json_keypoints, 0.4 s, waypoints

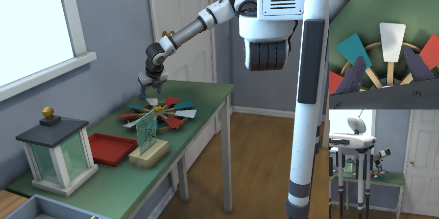R 756 -207 89, 41 -31 -86, -60 -80 0, 63. Base. Camera 62 858 565, 47 -79 -40, -88 -47 -11
{"arm": {"points": [706.2, -170.2, 191.5, 780.7, -173.9, 88.8, 731.2, -240.4, 88.8]}, "base": [0.0, 0.0, 0.000]}

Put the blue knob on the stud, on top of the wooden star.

{"arm": {"points": [801.7, -308.4, 185.5, 857.0, -275.4, 76.1, 843.0, -357.1, 75.8]}, "base": [0.0, 0.1, 0.000]}
